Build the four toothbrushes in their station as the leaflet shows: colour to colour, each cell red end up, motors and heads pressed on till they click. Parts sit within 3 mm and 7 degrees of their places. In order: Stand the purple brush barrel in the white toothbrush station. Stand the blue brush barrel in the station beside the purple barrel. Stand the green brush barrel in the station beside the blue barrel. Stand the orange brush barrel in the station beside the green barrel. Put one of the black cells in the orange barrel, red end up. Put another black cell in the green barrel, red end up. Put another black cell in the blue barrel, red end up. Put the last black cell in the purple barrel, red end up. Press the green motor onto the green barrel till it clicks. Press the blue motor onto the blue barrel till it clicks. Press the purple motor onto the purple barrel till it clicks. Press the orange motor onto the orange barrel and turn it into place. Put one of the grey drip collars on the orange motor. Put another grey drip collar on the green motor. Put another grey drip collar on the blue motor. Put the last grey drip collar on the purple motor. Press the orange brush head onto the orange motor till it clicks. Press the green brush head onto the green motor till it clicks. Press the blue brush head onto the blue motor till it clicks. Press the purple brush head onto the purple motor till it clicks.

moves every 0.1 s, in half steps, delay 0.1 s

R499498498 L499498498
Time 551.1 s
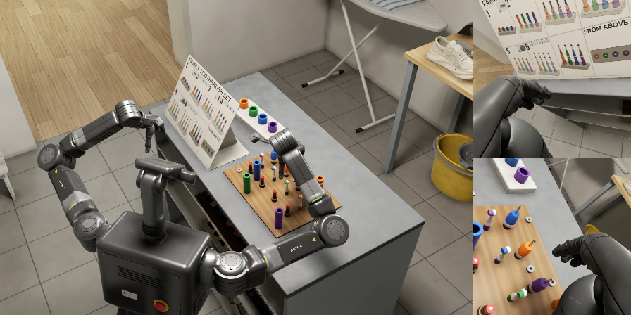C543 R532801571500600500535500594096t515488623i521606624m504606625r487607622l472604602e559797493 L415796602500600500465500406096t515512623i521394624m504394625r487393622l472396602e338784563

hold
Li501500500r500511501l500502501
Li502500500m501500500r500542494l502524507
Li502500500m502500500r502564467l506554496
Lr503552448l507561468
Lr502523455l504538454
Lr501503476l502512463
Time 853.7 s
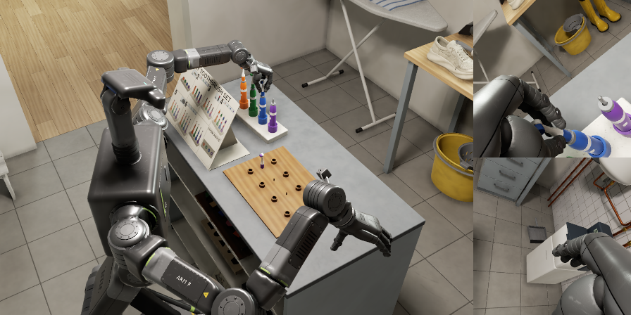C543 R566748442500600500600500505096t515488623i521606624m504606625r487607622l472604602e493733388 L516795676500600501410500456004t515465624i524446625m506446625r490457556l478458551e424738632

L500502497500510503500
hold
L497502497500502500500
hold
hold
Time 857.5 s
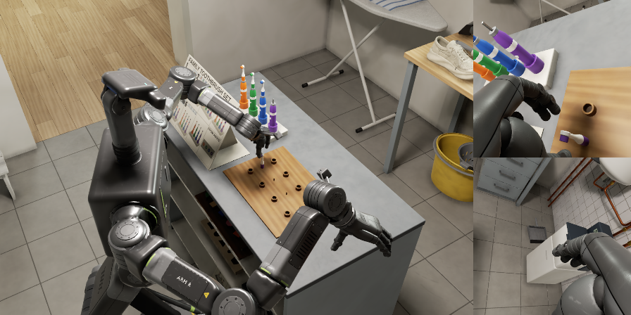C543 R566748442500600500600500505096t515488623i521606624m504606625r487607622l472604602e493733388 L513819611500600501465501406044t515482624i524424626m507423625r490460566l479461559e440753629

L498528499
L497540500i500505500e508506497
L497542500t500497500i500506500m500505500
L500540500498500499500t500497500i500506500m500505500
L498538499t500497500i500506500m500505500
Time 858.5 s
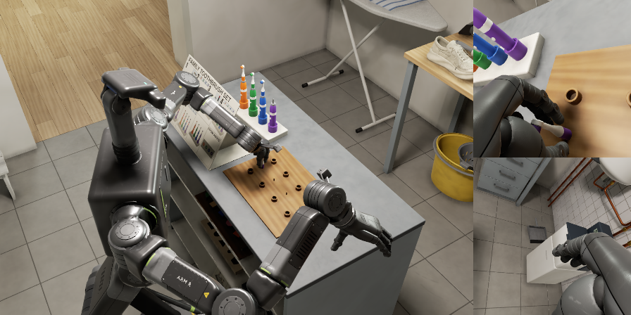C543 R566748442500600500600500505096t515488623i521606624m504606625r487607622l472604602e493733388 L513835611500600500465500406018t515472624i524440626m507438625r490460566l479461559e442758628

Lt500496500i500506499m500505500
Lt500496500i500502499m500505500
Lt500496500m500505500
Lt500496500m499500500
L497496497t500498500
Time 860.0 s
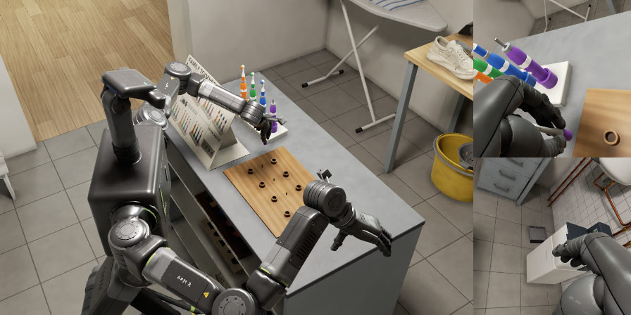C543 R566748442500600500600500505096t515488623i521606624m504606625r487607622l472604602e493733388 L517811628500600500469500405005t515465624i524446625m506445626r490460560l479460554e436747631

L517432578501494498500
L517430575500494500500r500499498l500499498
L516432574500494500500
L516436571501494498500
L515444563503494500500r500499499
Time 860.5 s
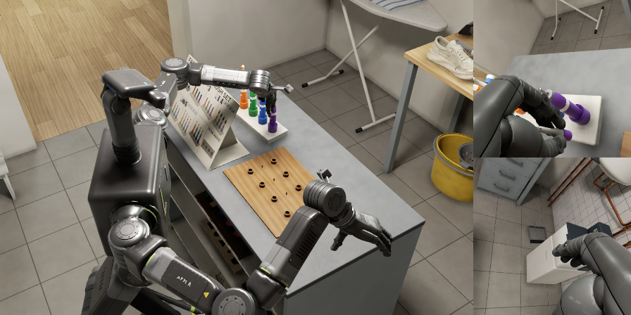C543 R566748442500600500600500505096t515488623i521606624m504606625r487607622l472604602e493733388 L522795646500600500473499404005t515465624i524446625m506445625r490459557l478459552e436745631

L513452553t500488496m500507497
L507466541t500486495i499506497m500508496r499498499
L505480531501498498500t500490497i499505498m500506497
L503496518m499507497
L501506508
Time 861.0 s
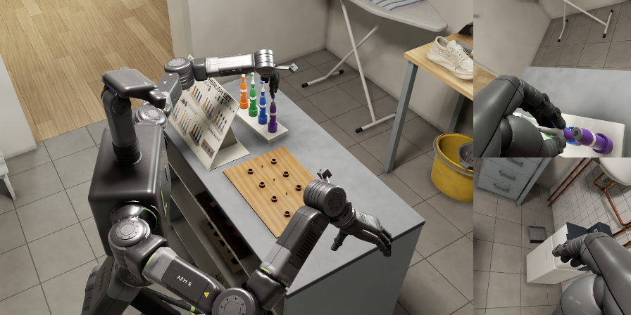C543 R566748442500600500600500505096t515488623i521606624m504606625r487607622l472604602e493733388 L525785660500600500476500403004t515465624i524446625m507445626r490457556l478458551e440745630

L499508502
hold
hold
hold
L498496499499492504500
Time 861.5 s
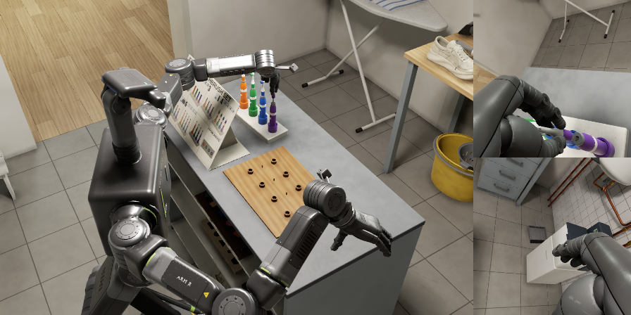C543 R566748442500600500600500505096t515488623i521606624m504606625r487607622l472604602e493733388 L525787662500600500477500403004t515465624i524446625m506445626r489457556l478458551e440745630

L500498500498484509500e531504492
L503502500499480510500
L503504500499482510500
L501508498499488507500
L498508499
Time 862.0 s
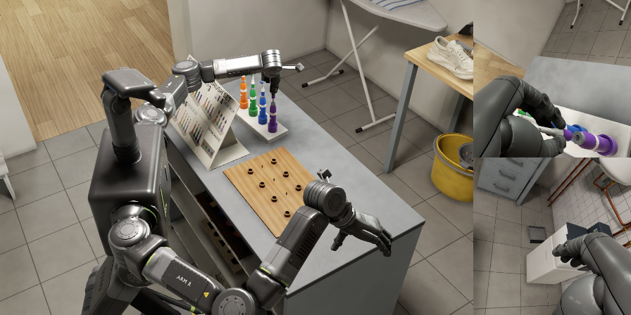C543 R566748442500600500600500505096t515488623i521606624m504606625r487607622l472604602e493733388 L526788662493600498490498401004t515465624i524446625m506445626r489457556l478458551e448747628

L496510499
L496508499
L498504499
hold
hold
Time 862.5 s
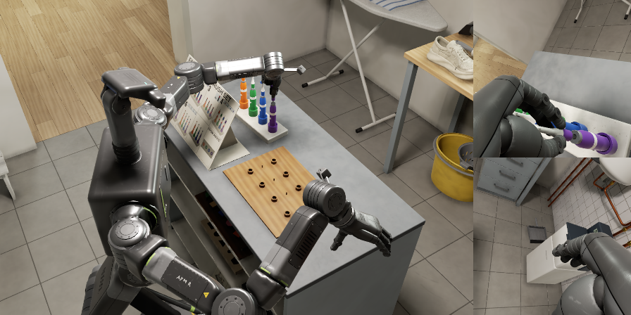C543 R566748442500600500600500505096t515488623i521606624m504606625r487607622l472604602e493733388 L526790662492600498491498400004t515465624i524446625m506445626r489457556l478458551e448748628

hold
L497506497
L497514497
L497520497t500489496
L498520499t500487496i499505498m500508496
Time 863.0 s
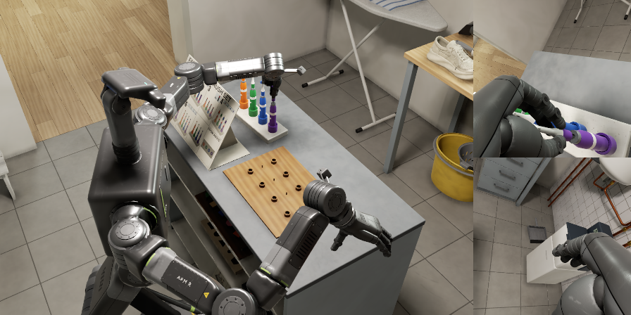C543 R566748442500600500600500505096t515488623i521606624m504606625r487607622l472604602e493733388 L526792662492600498491498400004t515465624i524446625m506445626r489457556l478458551e448748628

L498516499t500486495i498506498
L497518497t501485495m500509496
L498520499
L498522499
L498518499
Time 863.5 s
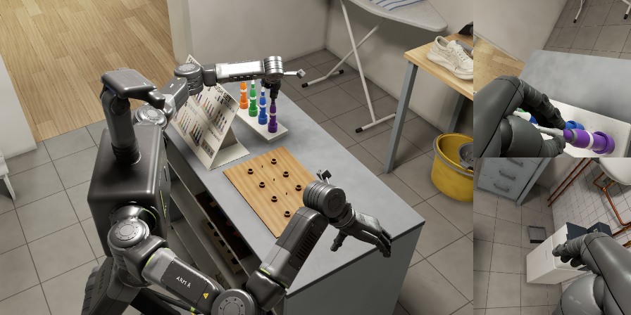C543 R566748442500600500600500505096t515488623i521606624m504606625r487607622l472604602e493733388 L526795662493600499491498400004t514465624i523446625m507445625r489457556l478458551e448749628

L497518497
L498520499
hold
Lt502484495i499507497m499508496
L498518499
L498512499
L497506500
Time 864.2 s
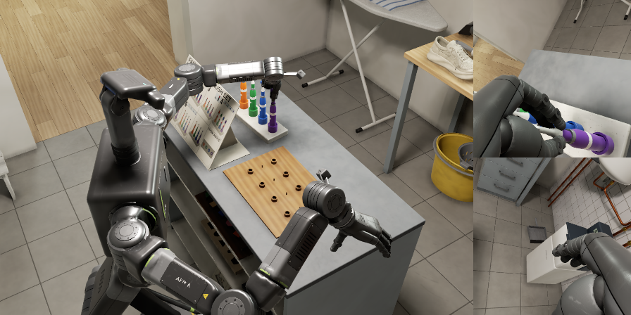C543 R566748442500600500600500505096t515488623i521606624m504606625r487607622l472604602e493733388 L526795662493600499491498400004t514465624i524447624m506445625r489457556l478458551e448749628

L497500500
L498494499
L497490497
L497486497t502487496i498505498
Lt501490497m499507497
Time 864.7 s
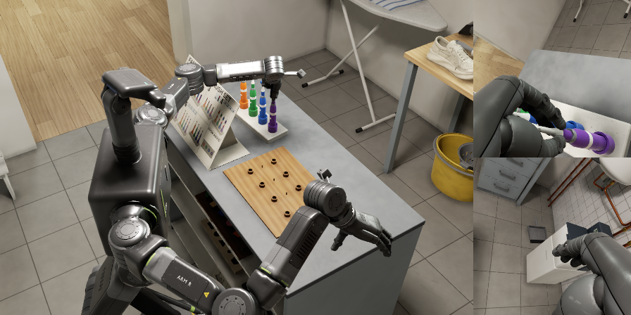C543 R566748443500600500600500505096t515488623i521606624m504606625r487607622l472604602e493733388 L526794662492600498491498400004t515465624i524447625m506444625r489457556l478458551e448749628

hold
L497504497i499505498
L498512499
hold
Lt501489496
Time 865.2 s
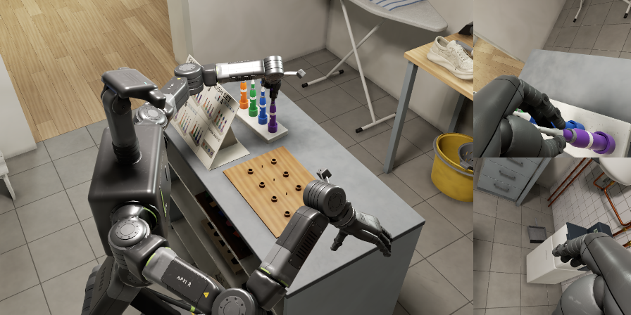C543 R566748442500600500600500505096t515488623i521606624m504606625r487607622l472604602e493733388 L526795662492600498491498400004t515465624i524446625m506445625r489457556l478458551e448749628

Lt501487496i498506498m500507497
Lt501485495i498507497m500508496
Lt501488496i499506498m500506497
Lt500496499i500502499m500502499
L497500497t500501500i500499500m500499500
Lt500502500i500498500m500499500
L497498497t500502500i500498500m500498500
L497496497t500502500i500497500m500497500
L497488497t500506500i500492500m500492500r500501501l500501501
L498472496t500510500i500487500m500487500r500501502l500500503
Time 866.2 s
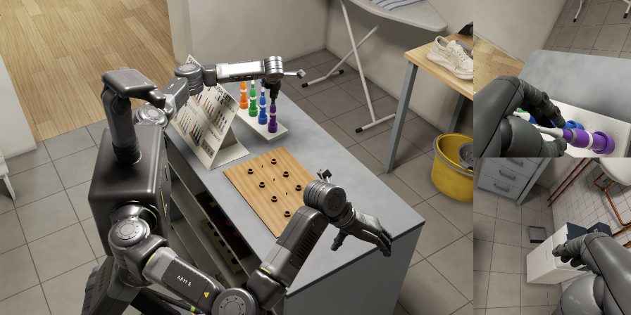C543 R566748443500600500600500505096t515488623i521606624m504606625r487607622l472604602e493733388 L526795662492600498491498400011t515468624i524443625m506442625r489457556l478458551e448749628

L498454496t500507500m500490500r500502506l501502505
L498434499r500501504l501501503e504476501
L498420496501502498500r501503504l501502504e507476501
L499418483501512498500r501502503e500478503
L500428466498524499500i500500501r500501503l501501503
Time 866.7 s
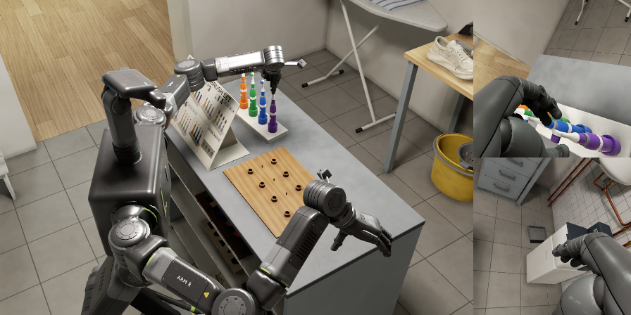C543 R566747442500600500600500505096t515488623i521606624m504606625r487607622l472604602e493733388 L526780662493600499490498401030t515476624i524431625m506431625r490460562l478461557e448744628

L501442462498532499500r500500502
L501454462500536497500r500500502
L501462464500538497500r500499502l500500501
L500466466498538496500
L502466467498536496500
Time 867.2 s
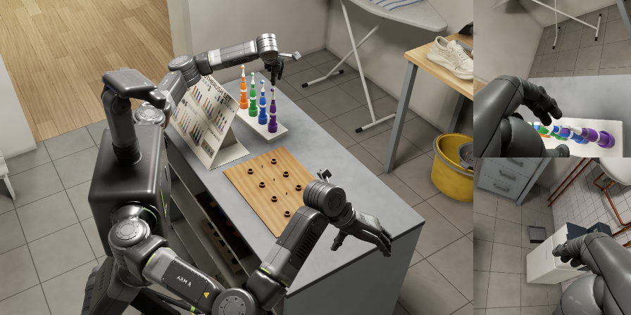C543 R566748442500600500600500505096t515488623i521606624m504606625r487607622l472604602e493733388 L527768653494600500463498407030t515476624i524431626m506431625r490461565l479461559e444741630

L502466467498536496500
L502466467498538496500
L500466466498538496500
L499464465500536497500
L501462462500536497500
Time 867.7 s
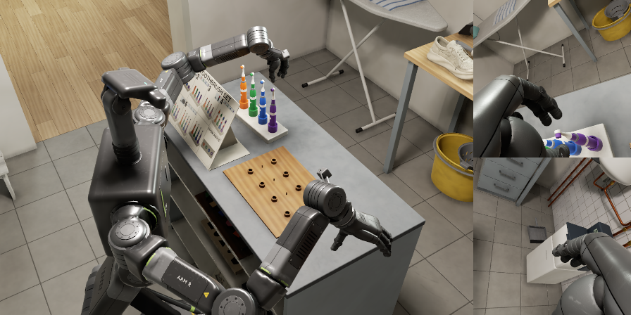C543 R566748442500600500600500505096t515488623i521606624m504606625r487607622l472604602e493733388 L528759644498600501431499427030t515476624i524431626m506431625r490460566l479461560e438739631

L503466463500530497500
L502472467497522497500
L501484472498512499500
L498494477500506500500
L498498487
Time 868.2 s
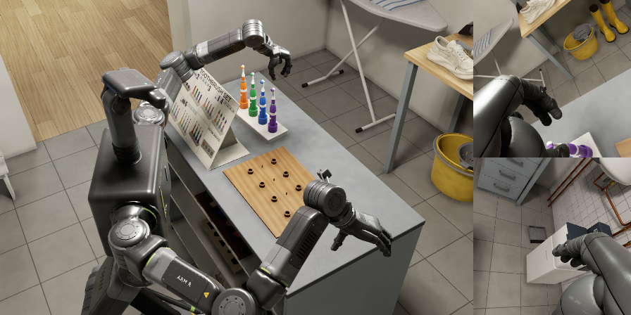C543 R566748442500600500600500505096t515488623i521606624m504606625r487607622l472604602e493733388 L529753637500600500418500443030t515476624i524431626m506431625r490460566l479461560e438739631

L497498495
hold
hold
hold
hold
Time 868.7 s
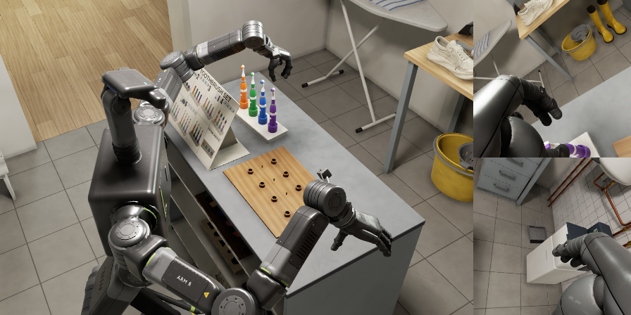C543 R566748442500600500600500505096t515488623i521606624m504606625r487607622l472604602e493733388 L529753635500600500417500444030t515476624i524431626m506431625r490460566l479461560e438739631

hold
hold
hold
hold
hold
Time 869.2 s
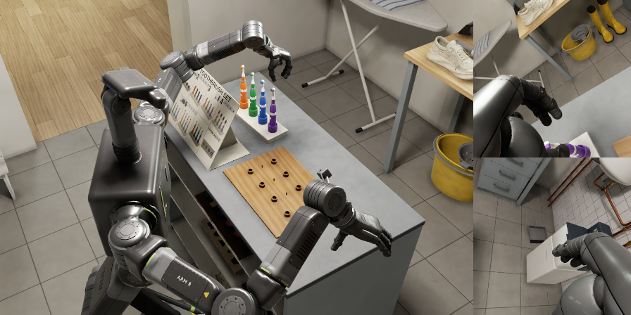C543 R566748442500600500600500505096t515488623i521606624m504606625r487607622l472604602e493733388 L529753635500600500417500444030t515476624i524431626m506431625r490460566l479461560e438739631

done
